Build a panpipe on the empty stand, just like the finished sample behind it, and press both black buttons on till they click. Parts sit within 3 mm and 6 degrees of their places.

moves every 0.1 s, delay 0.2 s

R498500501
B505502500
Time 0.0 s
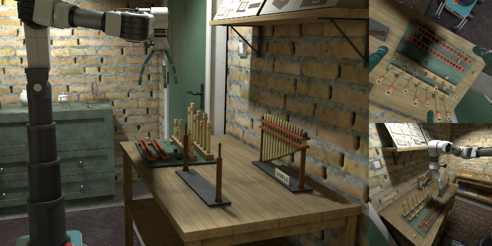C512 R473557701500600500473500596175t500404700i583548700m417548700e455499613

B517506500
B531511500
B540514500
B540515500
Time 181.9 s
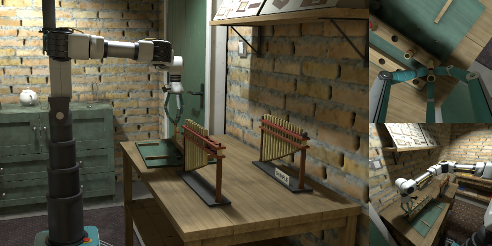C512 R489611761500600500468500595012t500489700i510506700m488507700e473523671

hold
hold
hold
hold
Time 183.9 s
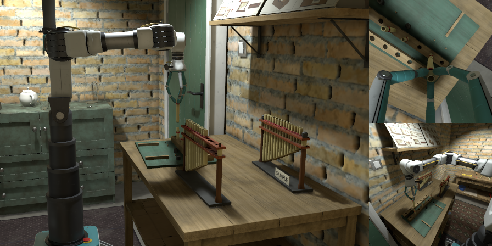C512 R492582743500600501468500595010t500490699i510506699m489506699e476508654

R511481431e493491437
R512481431e489491437
R512481432e486492439
R512482431e483492441
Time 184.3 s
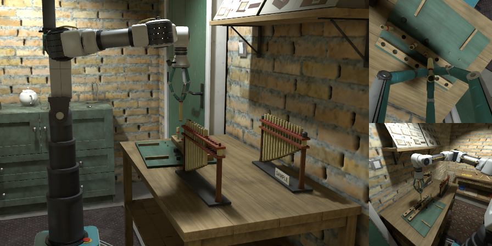C512 R496576720500600501468499595010t500490699i510506699m489506699e475504633

R512482431e481494444
R512481431t500508497i489493496m512494495e478494445
R511481431
R511481431
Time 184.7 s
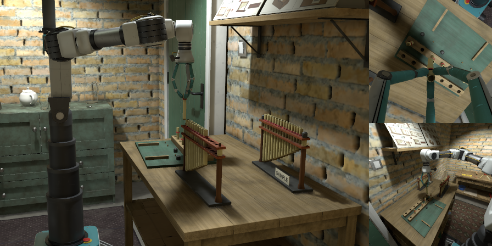C512 R501569697500600501468499595010t500490699i510506699m489506699e470502613

R512481431
R512481431
R512482431e471500458
R512481431e471498462
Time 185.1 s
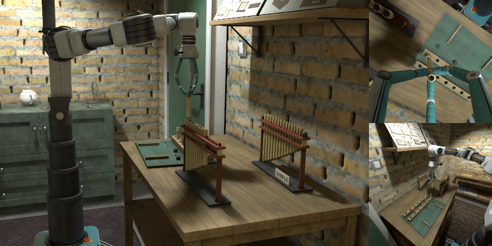C512 R505563675500600501468499595010t500490699i510505699m490507699e462502596

R512481431e471499465
R512483431e473502469
R512485431e474503472
R512488430e474503474
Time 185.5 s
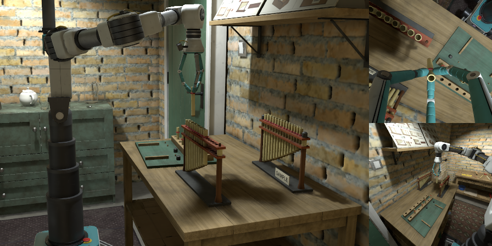C512 R509557652500600501468499595010t500490699i510505699m490507699e453502583

R512492429
R512495428
R512497429
R511497429
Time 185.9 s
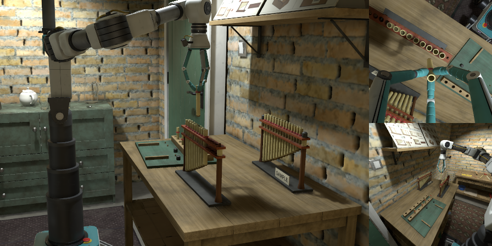C512 R513553629500600501468499595010t500490699i510505699m490507699e444503574

R511498429
R511500432
R510504437e489501492
R508514449
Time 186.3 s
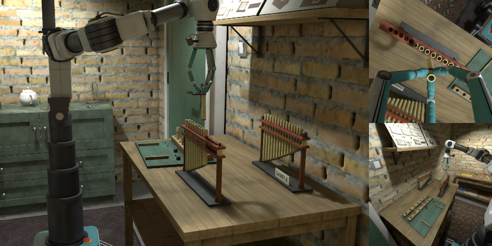C512 R518552605500600501468499595010t500490699i510505699m490507699e437506568

R506523460
R503527475
R501525486
R500517495
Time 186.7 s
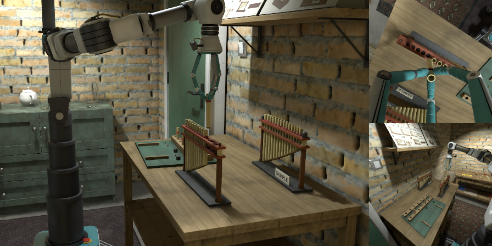C512 R521557588500600501468499595010t500490699i510505699m490507699e434507566

Ri487494495m511493496
hold
R498501501
hold
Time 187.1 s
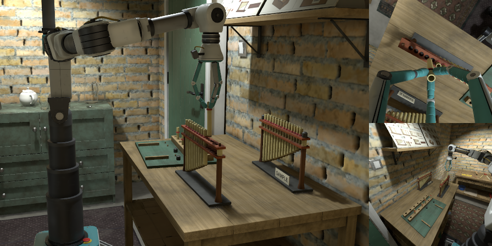C512 R521562586500600500468500595010t500490699i510506699m489507699e433509565

hold
hold
R498502502502500501500t500507498i488492495m512493495
R497503503503500501500
R497505503503500501500
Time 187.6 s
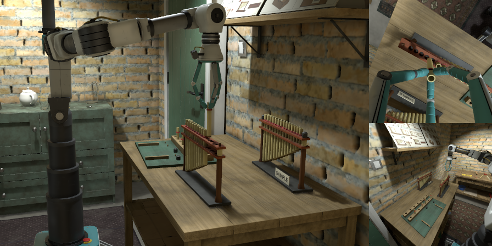C512 R521563586500600500468500595010t500490699i510506699m489506699e433509565

R497506502502500501500
R497507502
R498507502501500500500
R498507501
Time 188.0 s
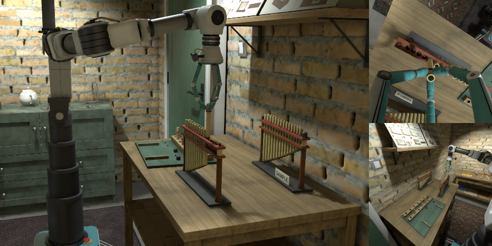C512 R521564587499600503468496595011t500489699i510505699m489506699e432509565

R498505501
hold
hold
hold
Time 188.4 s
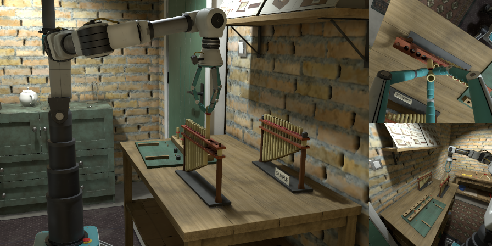C512 R520566587499600504468496595011t500489699i510505699m489506699e432510564

R499509501
R499518501
R498528501
R498533501
R498538501
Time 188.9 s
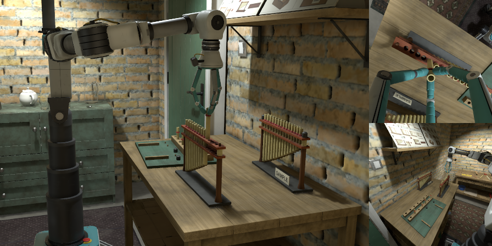C512 R520568587499600504468496595011t500489699i510505699m489506699e432511564

R498541500
R498537500
R498529501t500506498i491495497m509495497
R498517501t500502499i497498499m503498499
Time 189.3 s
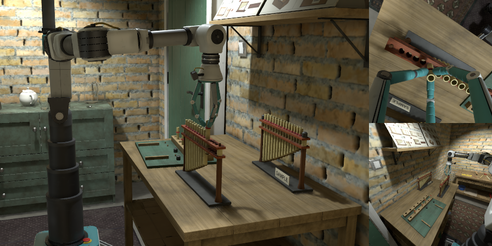C512 R520580587498600504468496595011t500489699i510505699m489506699e431513564

Rt500499500i501500500m499500500
Rt500499500i501501500m499501500
Rt500498500i502501500m499501500
Rt500498500i502501500m498501500
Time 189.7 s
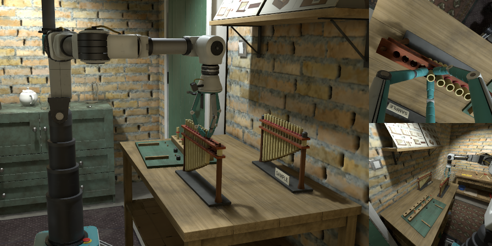C512 R520587587498600504468495595013t500488699i511506700m488506699e431515563

Rt500496500i503502500m497502500
R499500501t500496500i503502500
Rm499501500
hold
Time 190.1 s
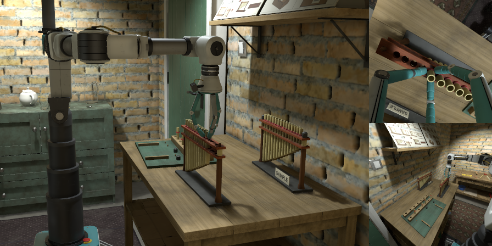C512 R520588587499600504468496595020t500484699i514508700m485508699e431515563

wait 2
R498491501
R498481503t500499500m499500500
R497469510
R496465520e504490504
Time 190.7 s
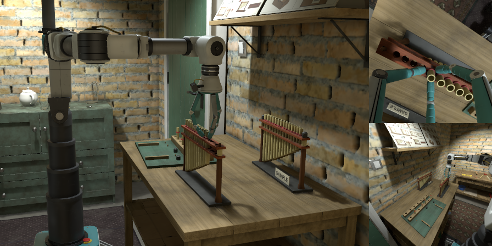C512 R520587587499600504468496595023t500482699i515509700m485509699e431515563

R493470534e507490505
R491480547
R489493559499500500500
R488502567i501501500
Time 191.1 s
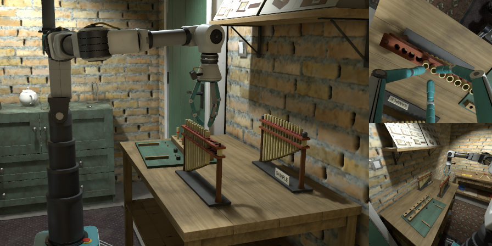C512 R520577592499600504468496595024t500482699i516509700m484509699e432512564

R487507572
R486508574e521497516
R486509575500500500500e524496519
R486510575e525496521
